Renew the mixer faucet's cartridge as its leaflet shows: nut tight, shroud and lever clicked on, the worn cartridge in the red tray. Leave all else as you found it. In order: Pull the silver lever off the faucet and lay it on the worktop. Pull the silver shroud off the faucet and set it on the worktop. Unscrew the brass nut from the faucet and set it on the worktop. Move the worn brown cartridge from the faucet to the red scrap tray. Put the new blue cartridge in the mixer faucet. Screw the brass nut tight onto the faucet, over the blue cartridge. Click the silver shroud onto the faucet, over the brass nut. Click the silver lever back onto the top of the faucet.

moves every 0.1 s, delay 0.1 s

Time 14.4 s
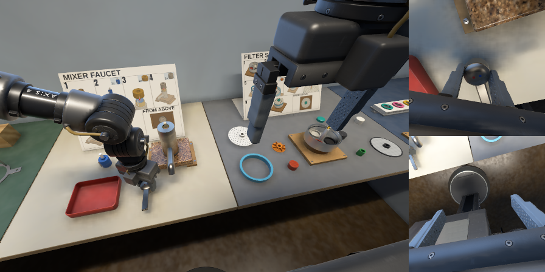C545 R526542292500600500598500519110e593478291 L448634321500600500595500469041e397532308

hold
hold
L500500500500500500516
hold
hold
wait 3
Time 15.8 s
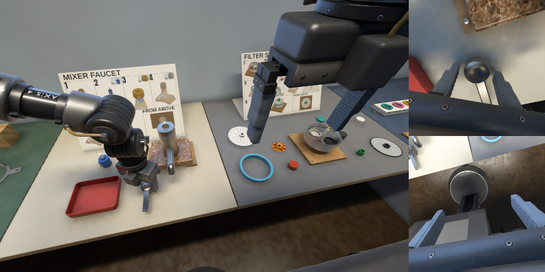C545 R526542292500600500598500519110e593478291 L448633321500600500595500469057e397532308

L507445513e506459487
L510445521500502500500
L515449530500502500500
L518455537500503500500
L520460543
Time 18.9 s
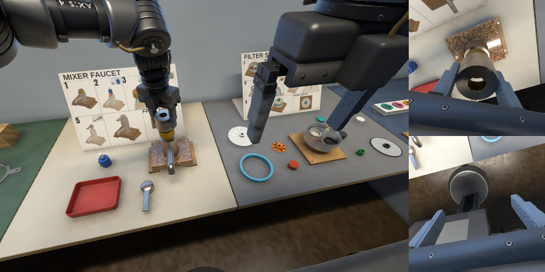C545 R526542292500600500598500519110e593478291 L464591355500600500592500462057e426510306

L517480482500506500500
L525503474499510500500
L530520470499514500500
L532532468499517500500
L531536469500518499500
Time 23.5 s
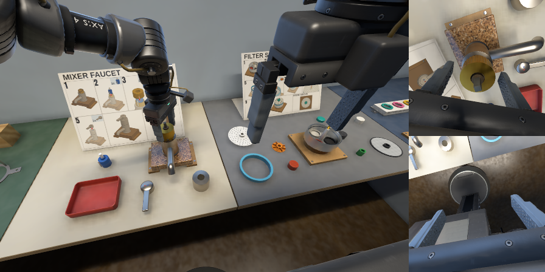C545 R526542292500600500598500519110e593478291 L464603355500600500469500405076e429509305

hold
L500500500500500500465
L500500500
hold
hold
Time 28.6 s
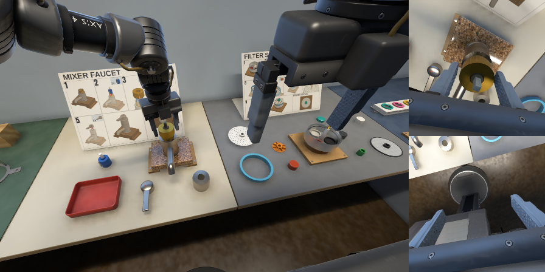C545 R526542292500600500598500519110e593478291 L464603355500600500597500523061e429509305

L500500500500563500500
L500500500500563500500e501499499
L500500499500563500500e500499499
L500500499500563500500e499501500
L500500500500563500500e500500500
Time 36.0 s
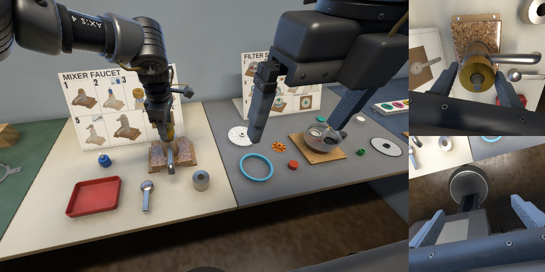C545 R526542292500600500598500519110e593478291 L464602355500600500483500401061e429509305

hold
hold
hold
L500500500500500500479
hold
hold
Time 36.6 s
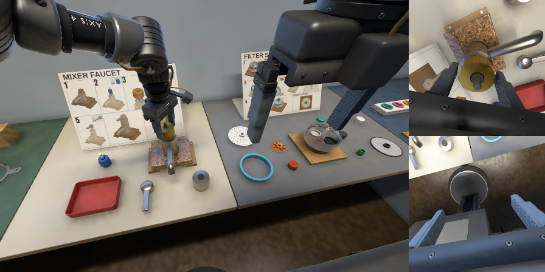C545 R526542292500600500598500519110e593478291 L464602355500600500459500409061e429509305

hold
L500500500
hold
L500500500500487500500
L500500500500465500500
L500500500500446500500
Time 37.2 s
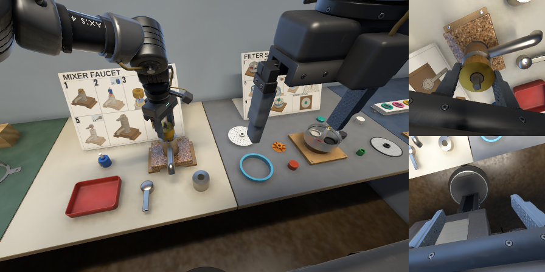C545 R526542292500600500598500519110e593478291 L464602355500600500463500407051e429509305

L500500500500439500500
L500500500500438500500
L500500500500437500500
L500500500500437500500
L500500500500437500500e496509504
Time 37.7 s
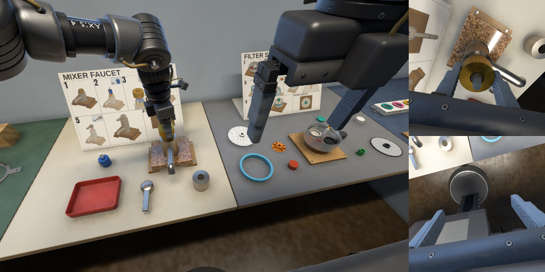C545 R526542292500600500598500519110e593478291 L464602355500600500563500423051e424517309

L500500500500438500500e498504502
L500500500500437500500e500500500
L500500500500436500500e501498499
L500500500500437500500
L500500500500437500500e500500500
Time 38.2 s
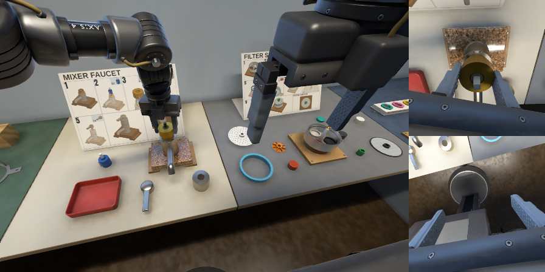C545 R526542292500600500598500519110e593478291 L464602355500600500599500515051e424518310

L500500500500437500500e500500500
L499500500500437500500e501498499
L499500500500437500500e500498499
L499500500500436500500e500499500
L499500500500437500500e500501501
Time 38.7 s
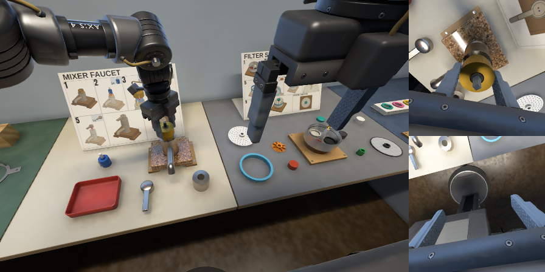C545 R526542292500600500598500519110e593478291 L464602355500600500547500588051e424517309

L499500500500437500500e500500500
L499500500500437500500e501499500
L499500500500437500500e500500500
L499500500500437500500e500500500
L499500500500437500500e500501501
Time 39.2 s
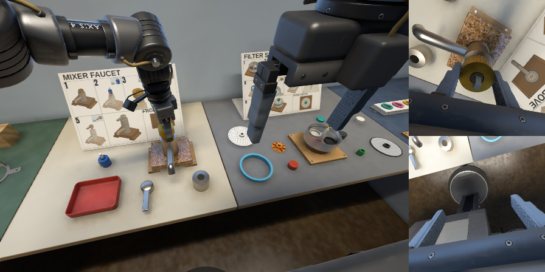C545 R526542292500600500598500519110e593478291 L464602355500600500439500579051e424517309

L499500500500437500500e500500500
L499500500500450500510
L499500500500472500500
hold
hold
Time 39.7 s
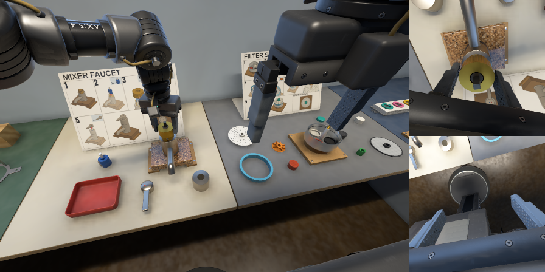C545 R526542292500600500598500519110e593478291 L464602355500600500401500515061e423518310

L501500499500513500500
L501500499500535500500
L501499500500553500500e506486494
L500499500500561500500
L500499500500562500500
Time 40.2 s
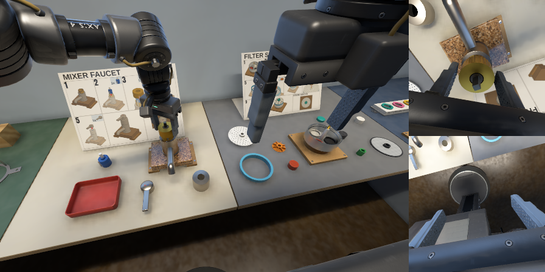C545 R526542292500600500598500519110e593478291 L464602355500600500413500550061e424516309

L500500500500562500500
L500500500500563500500e509485493
L500500500500563500500
L500499500500562500500e505492496
L500499500501563500500e500499499
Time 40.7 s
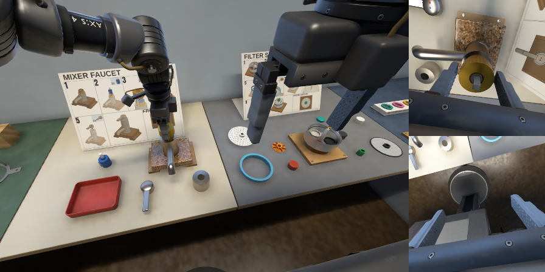C545 R526542292500600500598500520110e593478291 L464602355500600499498501600061e429509306

L500500500501564500500e498501500
L499501500500563500500e499501500
L500500500500563500500e500500500
L500500499500563500500e500500500
L500500499500562500500e500500500
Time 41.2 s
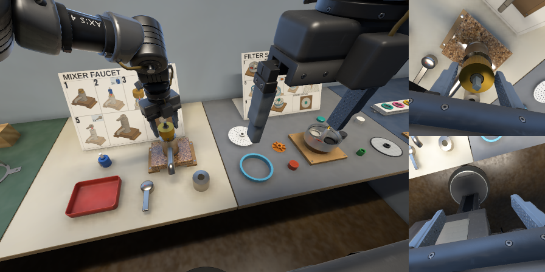C545 R526542292500600500598500519110e593478291 L464602355500600500590500543061e429509305

L500500500500562500500e500501501
L500500500500563500500e500500500
L500500500500564500500e500500500
L500500500500563500500e500500500
L500499500500562500500e500500500
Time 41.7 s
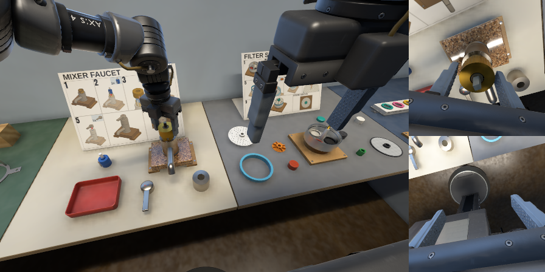C545 R526542292500600500598500519110e593478291 L464602355500600500588500453061e429509305

L500500500500563500500e501499500
L500500500500563500500e500500500
L500500500500563500500e500500500
L500500500500563500500e500499499
L500500500500550500500
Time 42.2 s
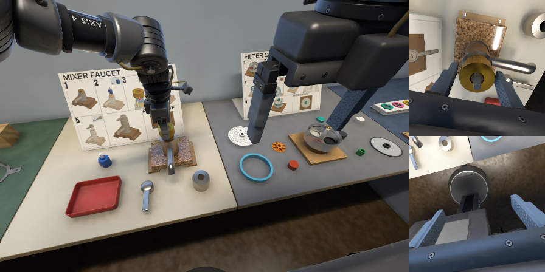C545 R526542292500600500598500520110e593478291 L464602355500600500504500400061e429509305

L500500499500528500500e500499500
hold
hold
L499500500500500500500
hold
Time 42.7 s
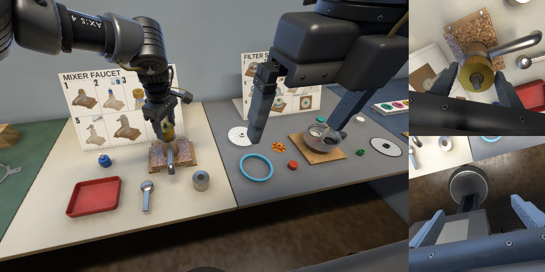C545 R526543292500600500598500520110e593478291 L464602355500600500460500409061e429509305

hold
L500500500500500500479
hold
hold
hold
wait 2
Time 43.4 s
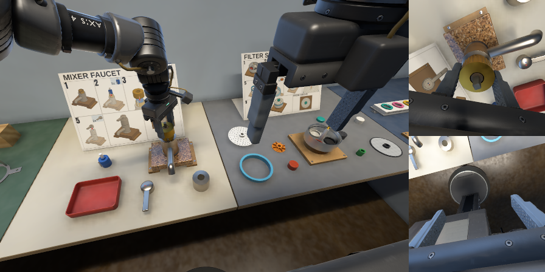C545 R526542292500600500598500519110e593478291 L464602355500600500459500409051e429509305

L500500500500496500500
L500500500500477500500
L500500500500456500500
L500500500500443500500
L500500500500439500500
L500500500500439500500
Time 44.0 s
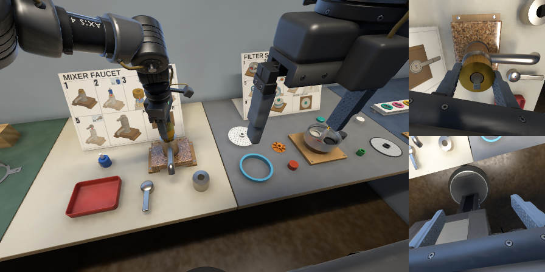C545 R526542292500600500598500519110e593478291 L464602355500600500515500401051e426513307

L500500500500439500500
L500500500500438500500
L500500500500438500500e498507503
L500500500500439500500e499503501
L500500500500438500500e501500500
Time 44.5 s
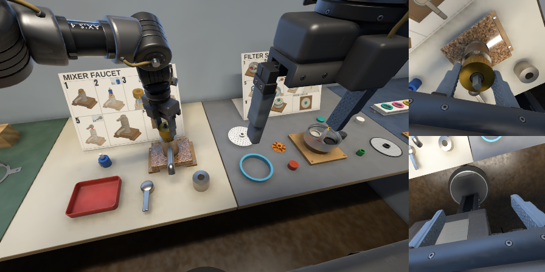C545 R526542292500600500598500519110e593478291 L464602355500600500587500451051e424517309

L500500500500438500500e500500500
L500500500500438500500e500501500
L500500501500438500500e500501500
L500500500500439500500e500501500
L499500500500439500500e500499500
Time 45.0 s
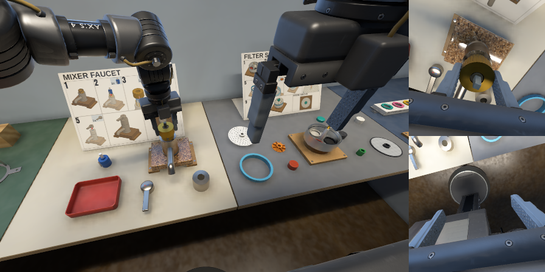C545 R526542292500600500598500519110e593478291 L464602355500600500587500549051e424517309

L499500500500439500500e500498499
L499500500500439500500e500499500
L499500500500439500500e500500500
L499500500500438500500e500500500
L499500500500438500500e500501500
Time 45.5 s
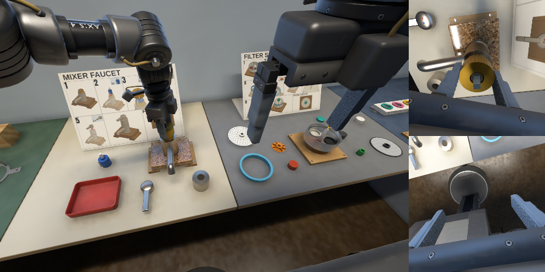C545 R526542292500600500598500519110e593478291 L464602355500600500505500600051e424517309

L499500500500439500500e500500500
L499499500500443500500
L499498500500461500500e500499500
L500497500500482500500
hold
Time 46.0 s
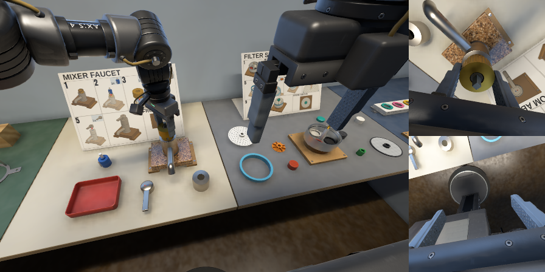C545 R526542292500600500598500519110e593478291 L464602355500600500423500564051e423518309

hold
hold
L500487500
L500475499e504482492
L499460499500501500500e508468484
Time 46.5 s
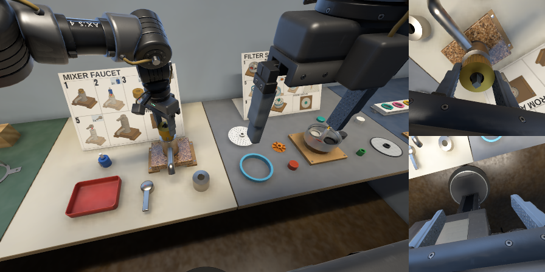C545 R526542292500600500598500519110e593478291 L464600355500600500421500561051e424517309

L495456497500503500500e507466482
L481467495500508500500e491474484
L466488493500514500500e472485488
L452510491500521500500e456498492
L447524490500525500500
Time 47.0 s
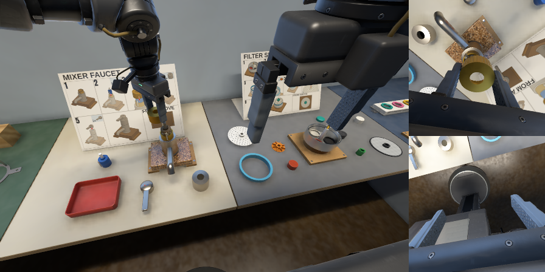C545 R526542292499600500598500519110e593478291 L455586353500600500430500571051e417504302

L450535490500529500500
L457541490500531500500
L466548492500533500500
L474553494500532501500
L481558496500530501500e481537511
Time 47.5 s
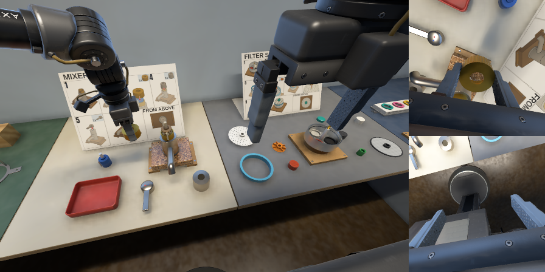C545 R526542292500600500598500519110e593478291 L436602349501600500467500595051e401510301

L486560497500527500500e483543513
L492557498500523500500e489542513
L496550499500517500500e493539511
L499538500501510500500e496534509
L500525500
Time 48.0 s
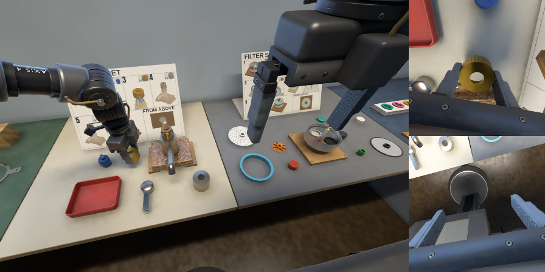C545 R526542292500600500598500519110e593478291 L430629348500600500509500600051e395529306

L500512500
hold
hold
hold
hold
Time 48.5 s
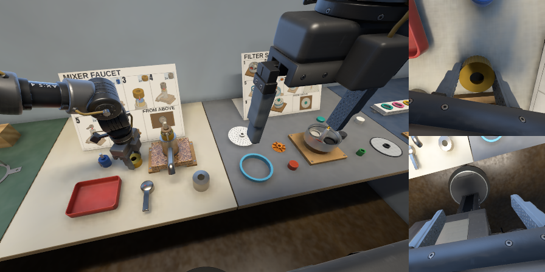C545 R526542292500600500598500519110e593478291 L430636348500600500512500599051e394535308

L500501500500500500516
hold
hold
hold
L500493499
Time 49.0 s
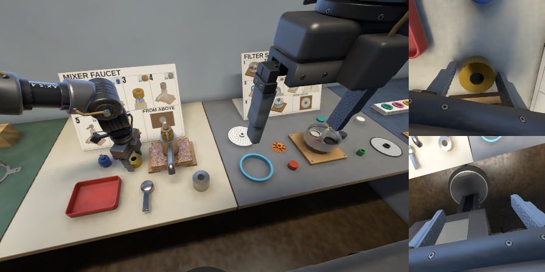C545 R526542292500600500598500519110e593478291 L430636348500600500512500599067e394535308

L500483499
L501468500500502500492
L504456501500505500500
L509448502500510500500
L516446503500514500500e517461492
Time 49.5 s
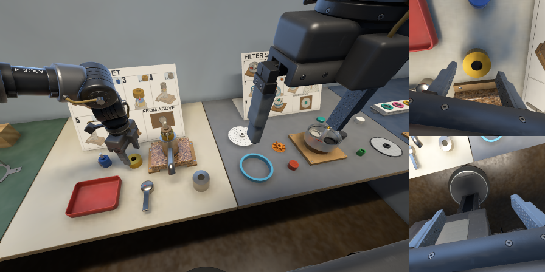C545 R526542292500600500598500519110e593478291 L431624348500600501516499599060e394528306

L522449504499517501500
L526452505500518501500
L529457506500519500500
L531460507500519500500
L534463507499519500500
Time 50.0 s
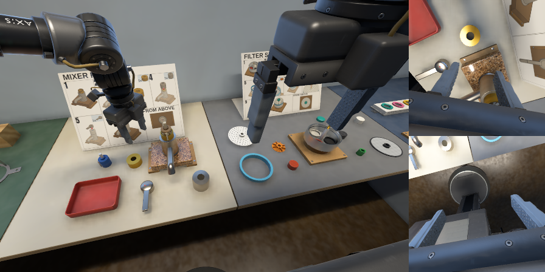C545 R526542292500600500598500519110e593478291 L443598351500600500547500588059e407510302

L537464507500519500500
L539471508500518500500
L539483508500516500500
L533504507500514500500
L522526505500512500500
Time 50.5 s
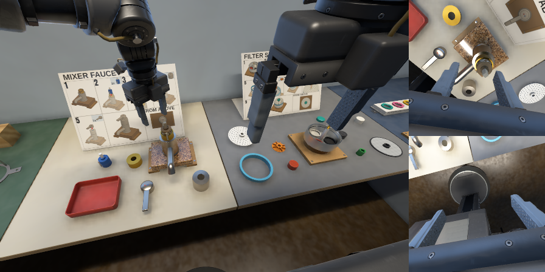C545 R526542292500600500598500519110e593478291 L460587354500600500568500573059e422504302

L511538503500508500500e506519512
L504537501500504499500e500518510
L501524500e498512507
L500511499
hold
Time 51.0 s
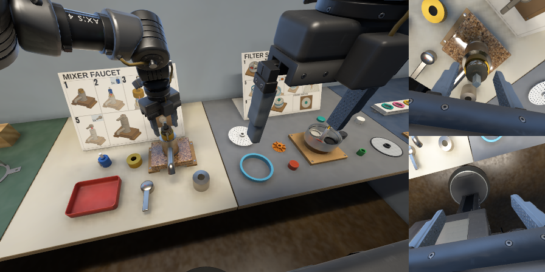C545 R526542292500600500598500519110e593478291 L464601355500600500575500566059e427512307

hold
hold
L500499500500500500469
hold
L500500500
L500500500
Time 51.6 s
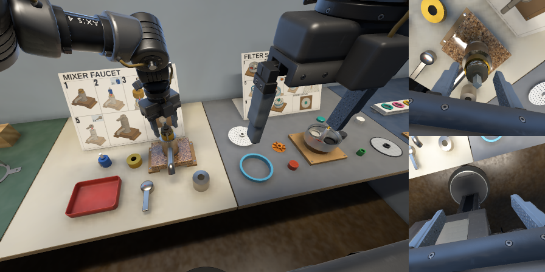C545 R526542292500600500598500519110e593478291 L464601355500600500575500566053e426512307

hold
hold
L500498500
L500490500500500500492
L499480499
L496473496
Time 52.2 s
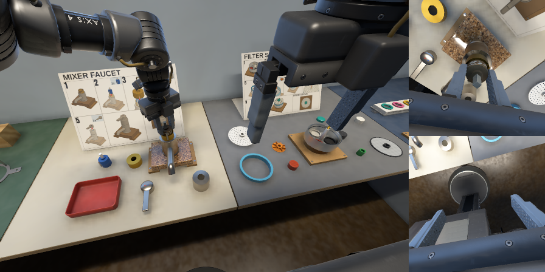C545 R526542292500600500598500519110e593478291 L464599355500600500575500566034e426510305

L490473491
L478484481500501500500
L466499472
L459512467500501500500
L457518466499501500500e451500487
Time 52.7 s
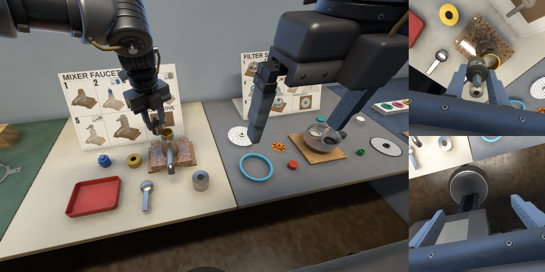C545 R526542292500600500598500519110e593478291 L457592349500600501575500566034e417504301

L459522465499502500500e454502486
L460524465
L461524465500502500500
L460525466
L460527466500502500500
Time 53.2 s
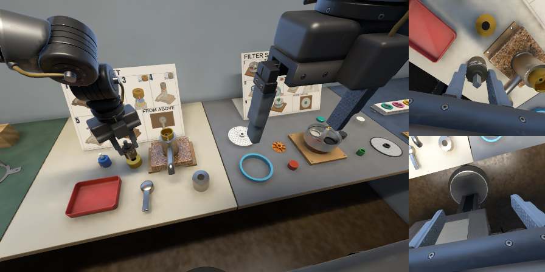C545 R526542292500600500598500519110e593478291 L437602332500600500577500564034e393506294

L461527467
L462527467499501501500e458524484
L463525469499501501500
L469522473
L476517479500501500500e474519485
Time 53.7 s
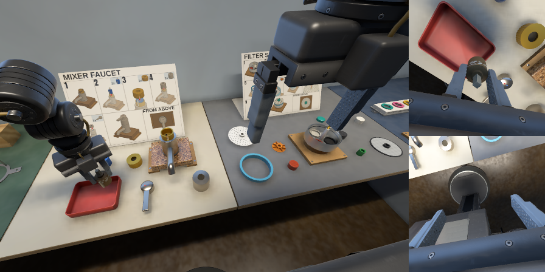C545 R526542292500600500598500519110e593478291 L418615316500600500578500562034e373515287

L487510488e483514491
hold
L500500500
hold
hold
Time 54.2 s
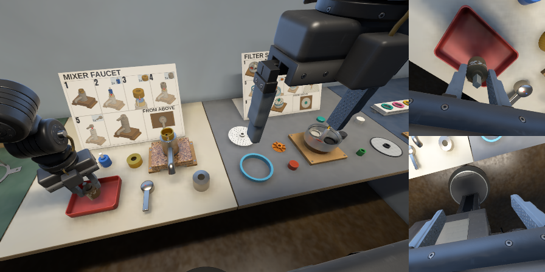C545 R526542292500600500598500519110e593478291 L412619311500600500579500561034e366521283

L499506502
L498513503
L499519503
L500520502
L501518500
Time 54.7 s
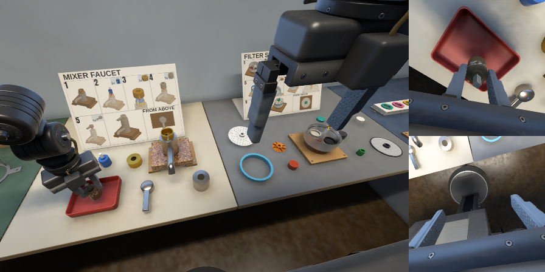C545 R526542292500600500598500519110e593478291 L412624312500600500579500561034e366524284

L500514499
L500508499
hold
L500500500
hold
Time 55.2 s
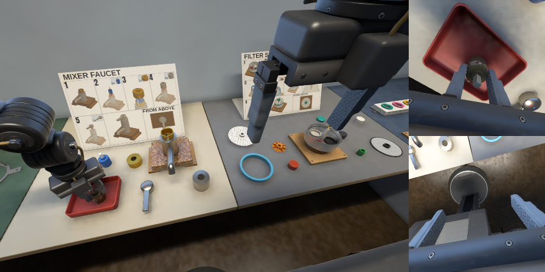C545 R526542292500600500598500519110e593478291 L412630312500600500579500561034e366528286

hold
L500499500500500500516
hold
hold
L500500500
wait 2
L500495500
